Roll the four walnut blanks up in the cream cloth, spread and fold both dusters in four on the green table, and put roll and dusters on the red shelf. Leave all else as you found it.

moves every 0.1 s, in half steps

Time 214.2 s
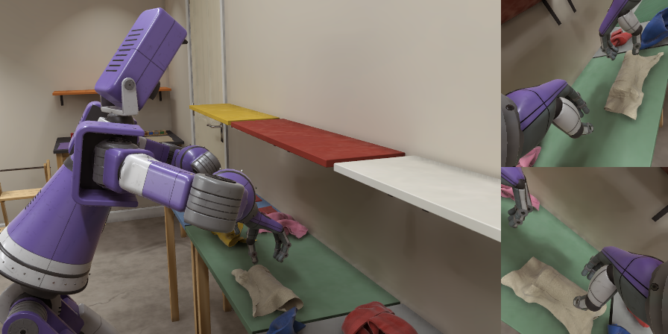C512 R506626546500600500592500540051t515514624i521580625m504580625r487578622e481563461 L491625596507600498404507528020t515471625i521436625m504436625r487435622e427583671

R500512533500498500500r500511500 L497494550499490496500
R502510531 L497494548499490496500
R502512531 L495496548499490496500
R502512533 L495494548501490496500
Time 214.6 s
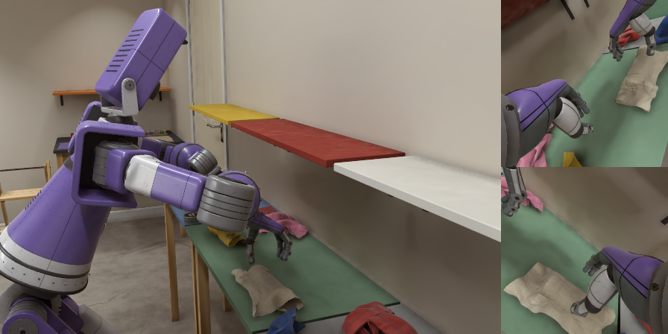C512 R506628552500600500591500541067t515506624i521588625m504588625r487589622e486566468 L490624605510600498403510522020t515471625i521436625m504436625r487435622e418581675

R500512533 L495494550501490496500
R502512531 L497494550498490498500
R500512531500498500500 L497496548498490498500
R501510525 L497496538498492498500
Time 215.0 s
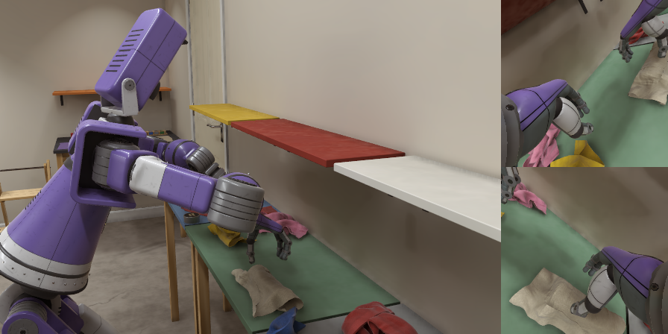C512 R507631560500600500591500541068t515505624i521588625m504588625r487589622e490568475 L489622617513599498402513514020t515471625i521436625m504436625r487435622e409577679

R501506518e511500518 L497498528500494498500
L497498514500496498500
hold
R500502500
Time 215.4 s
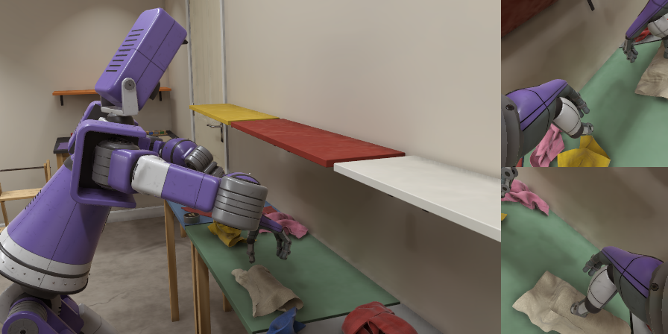C512 R507632562500600500591500542068t515505624i521588625m504588625r487589622e492568477 L489622621514599498402514511020t515471625i521436625m504436625r487435622e406576680

hold
Rt500498500i500501500m500502500r500502500
R501500504500502500500t500493500i500507500m500507500r500507500
R505502507t500488500i500512500m500512500r500511500
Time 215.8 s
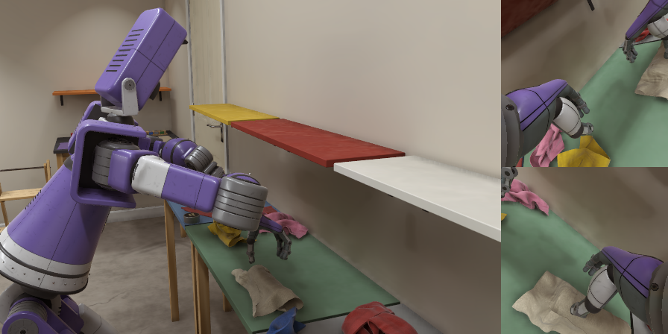C512 R507632562500600500591500541073t515503624i521591625m504591625r487591622e492569478 L489622621514599498402514511020t515471625i521436625m504436625r487435622e406576680

R510504512500504500500t500485499i500512500m500515500r500513500
R511506516500506500500m500511500
R511508516i500505499r500507499
R509508516500504500500
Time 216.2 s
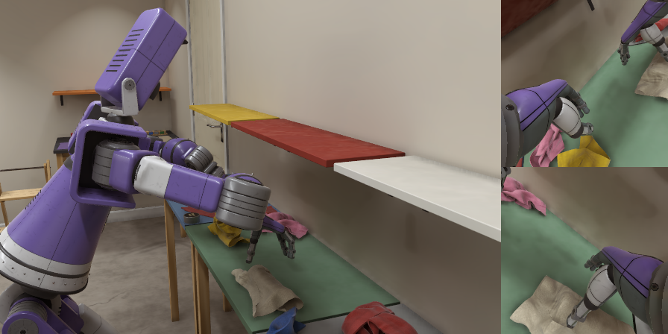C512 R509633565500600500592500538096t515488623i521603625m504606625r487605622e494570481 L489622621514599498402514511020t515471625i521436625m504436625r487435622e406576680

R506510511r500502500
R503514507
R499516504
R494516501
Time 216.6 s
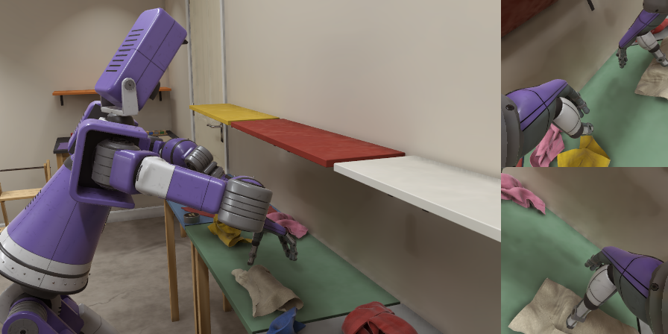C512 R510636567500600500593500537096t515488623i521605624m504606625r487607622e494572484 L489622621514599498402514511020t515471625i521436625m504436625r487435622e406576680

R492512499
R491508496
R491508494
R491510494
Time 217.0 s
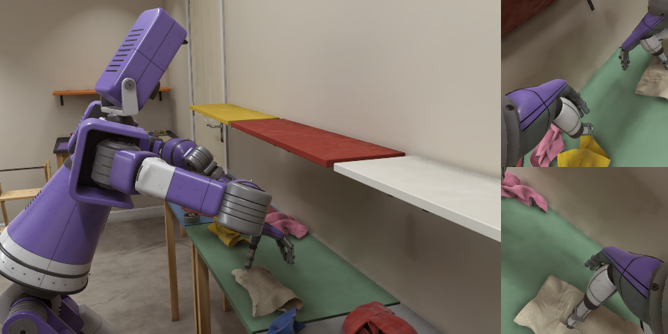C512 R508638567500600500593500537096t515488623i521605624m504606625r487607622e494573483 L489622621514599498402514511020t515471625i521436625m504436625r487435622e406576680

R493512493
R493512493
R493512493e499500496
R494514491e497500495
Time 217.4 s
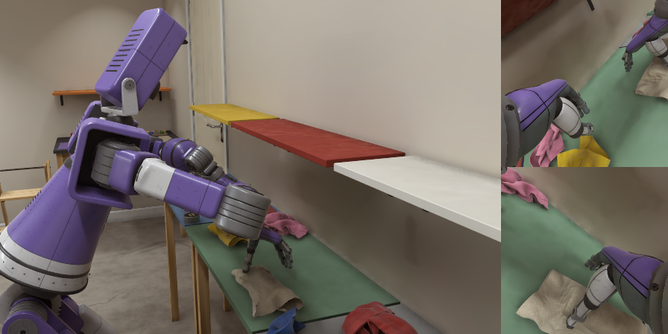C512 R506640565500600500593500537096t515488623i521605624m504606625r487607622e493574482 L489622621514599498402514511020t515471625i521436625m504436625r487435622e406576680

R494514489
R494514487
R495514485
R495514485
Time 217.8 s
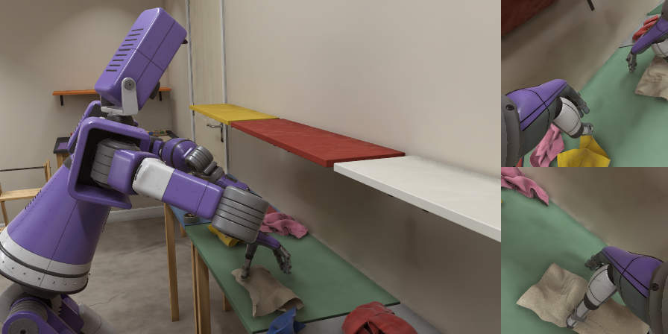C512 R505643562500600500593500537096t515488623i521605624m504606625r487607622e492575480 L489622621514599498402514511020t515471625i521436625m504436625r487435622e406576680

R495512483
R495510481
R496508479
R496508479
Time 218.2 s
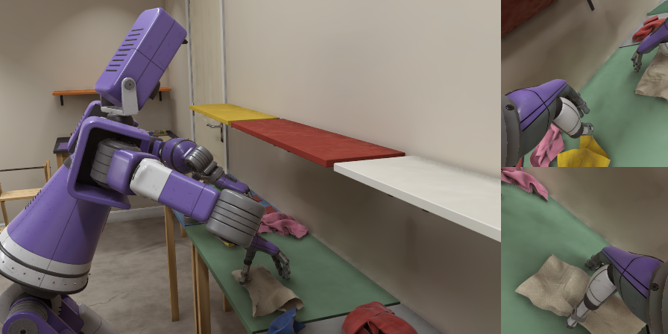C512 R504646558500600500593500537096t515488623i521605624m504606625r487607622e489576476 L489622621514599498402514511020t515471625i521436625m504436625r487435622e406576680

R498506479
R498504479
R498502477
R498502477
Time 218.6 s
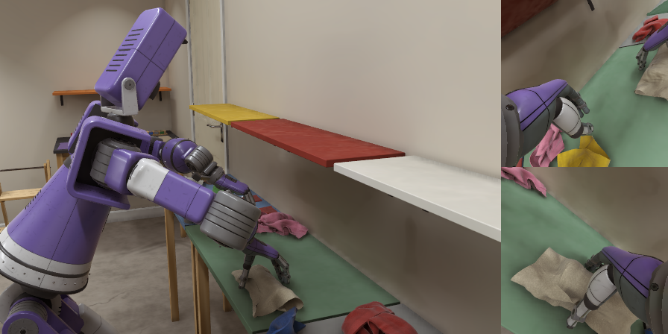C512 R504646554500600500593500537096t515488623i521605624m504606625r487607622e487575472 L489622621514599498402514511020t515471625i521436625m504436625r487435622e406576680

R498502477
R498502477
R499502482
R498500487
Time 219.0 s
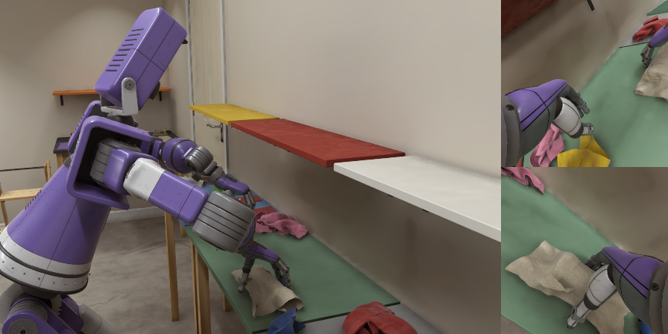C512 R503647550500600500593500537096t515488623i521605624m504606625r487607622e484575468 L489622621514599498402514511020t515471625i521436625m504436625r487435622e406576680

hold
R500500498
hold
hold
R501494504t500505501i500492501m500494500r500495500e507492505
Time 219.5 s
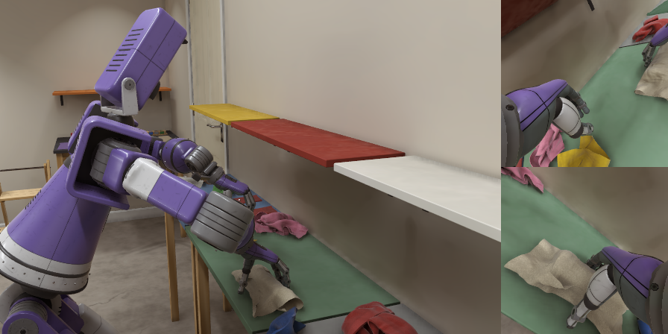C512 R503647548500600500593500537096t515488623i521605624m504606625r487607622e484574467 L489622621514599498402514511020t515471625i521436625m504436625r487435622e406576680

R500486508t500510501m500489500r500489500
R502480513t500508501i500493501m500488500r500489500
R501476514t500506500i500495500m500495500r500496500
R503474517t500502500i500499500m501500500r500495500
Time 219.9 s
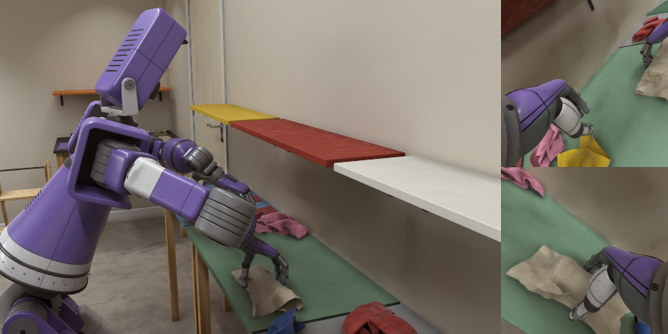C512 R504643551500600500593500537082t515498624i521596626m504595625r487596622e485573469 L489622621514599498402514511020t515471625i521436625m504436625r487435622e406576680

R504474521t500506501i500497500m500499500r500495500
R504478523t500502500m500498500r500499500
R503482525t500503500m500499500r500497500
R505486525t500507500i500497500m500498500r500501500
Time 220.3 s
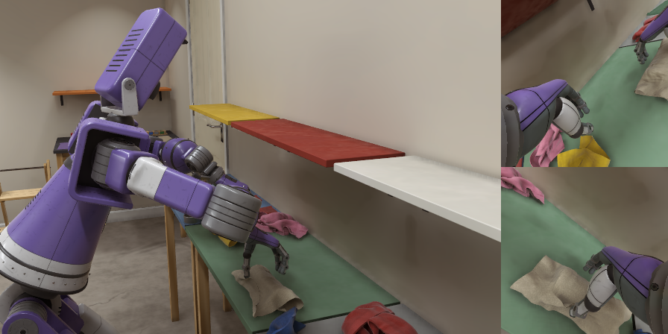C512 R504639555500600500593500537077t515501625i521593626m504594625r487593622e488572473 L489622621514599499402514511020t515471625i521436625m504436625r487435622e406576680

R506490523t500499500i500499500m500499500
R505498519
R504506513i500501500
R503514507
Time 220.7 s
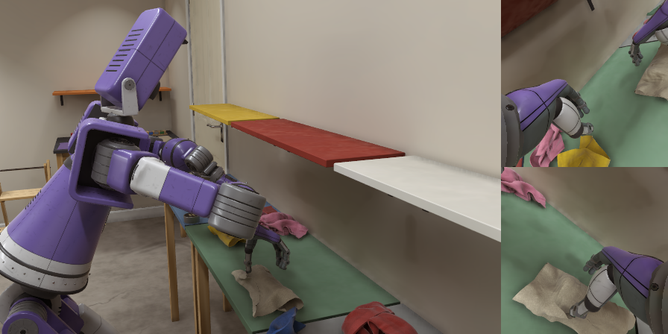C512 R505637559500600500593500537076t515502625i521592626m504593625r487593622e490572477 L489622621514599498402514511020t515471625i521436625m504436625r487435622e406576680

R502516502
R500518500e501504504
R498516500e502502502
R498516498
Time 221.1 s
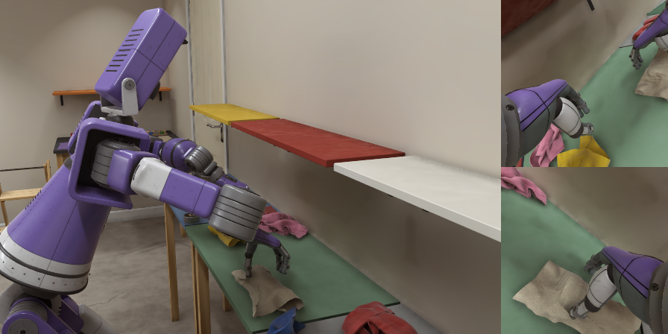C512 R505641560500600500593500537077t515501625i521592626m504593625r487593622e491573477 L489622621514599498402514511020t515471625i521436625m504436625r487435622e406576680

R498516498
R499516496
R499514496
R499512494
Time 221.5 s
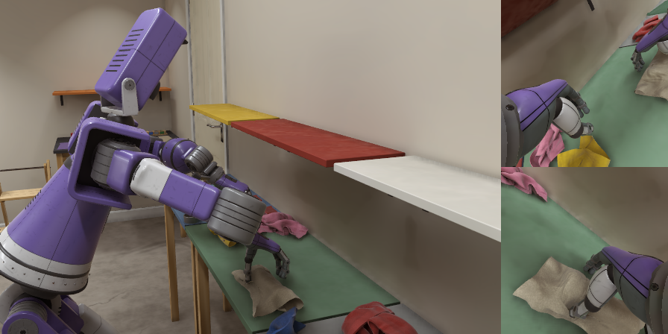C512 R505645559500600500593500537077t515501625i521592626m504593625r487593622e490575477 L489622621514599498402514511020t515471625i521436625m504436625r487435622e406576680

R501510496
R500506498
hold
hold
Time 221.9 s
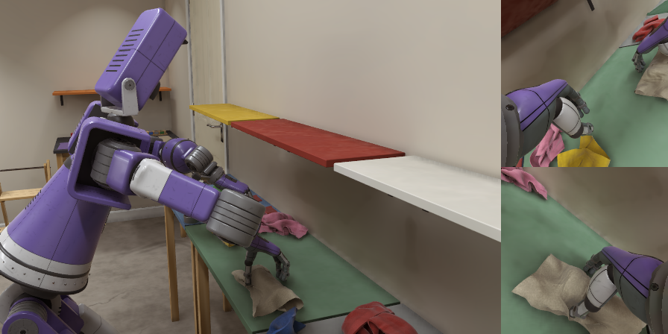C512 R505646559500600500593500537077t515501625i521592626m504593625r487593622e490576477 L489622621514599498402514511020t515471625i521436625m504436625r487435622e406576680

R501500496
R500500492
R500502488
R501502484
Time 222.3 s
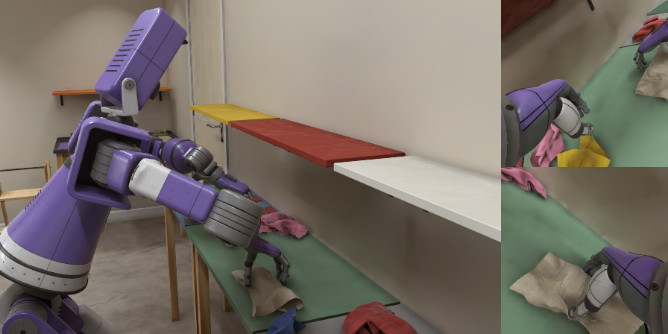C512 R505646557500600500593500537077t515501625i521592626m504593625r487593622e489575475 L489622621514599498402514511020t515471625i521436625m504436625r487435622e406576680

R501502484
R501502482
R501502484
R501502484
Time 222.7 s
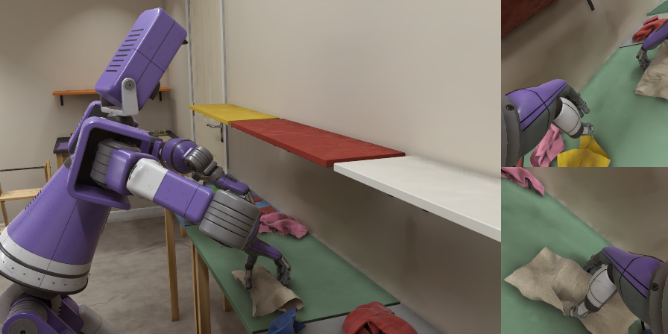C512 R505646553500600500593500537077t515501625i521592626m504593625r487593622e487575472 L489622621514599498402514511020t515471625i521436625m504436625r487435622e406576680

R501502482
R503500482
R503500486
R502500490
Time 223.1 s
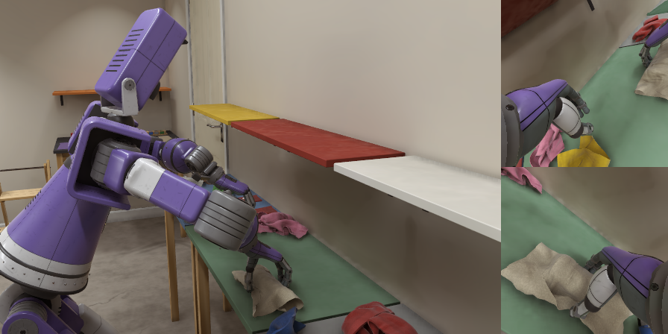C512 R506647550500600500593500537077t515501625i521592626m504593625r487593622e485574469 L489622621514599498402514511020t515471625i521436625m504436625r487435622e406576680

hold
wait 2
Rt500504500i500495500m500494500r500495500
R502500500t500510500i500490500m500489500r500490500
Rt500511500i500489500m500488500r500489500
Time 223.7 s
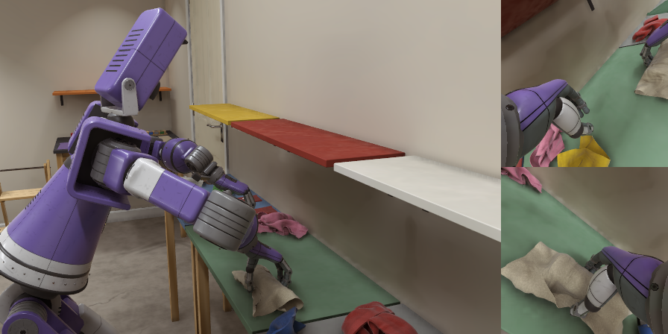C512 R506647549500600500593500537068t515505625i521588626m504587625r487588622e485574468 L489622621514599498402514511020t515471625i521436625m504436625r487435622e406576680

Rt500510500i500489500m500488500r500489500
Rt500510500i500489500m500488500r500488500
Rt500498500i500489500m500488500r500488500
Rt500501499i500499499m500499499r500496499
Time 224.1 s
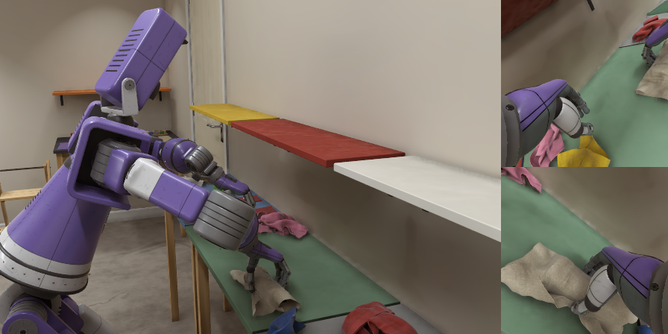C512 R506647549500600500593500537057t515505625i521578626m504577626r487576622e485574468 L489622621514599498402514511020t515471625i521436625m504436625r487435622e406576680

Rt500510500i500498499m500499499r500498499
Rt500518500i500496499m500499499r500499499
Rt500518499i500493499m500496499
hold
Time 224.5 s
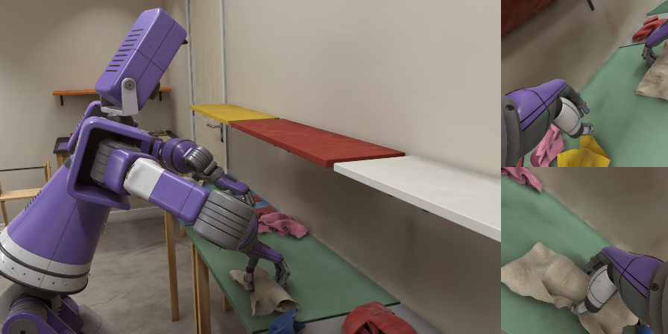C512 R506647549500600500593500537057t515506624i521579625m504578625r487576622e485574468 L489622621514599498402514511020t515471625i521436625m504436625r487435622e406576680

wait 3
R502502500
hold
hold
R502500500
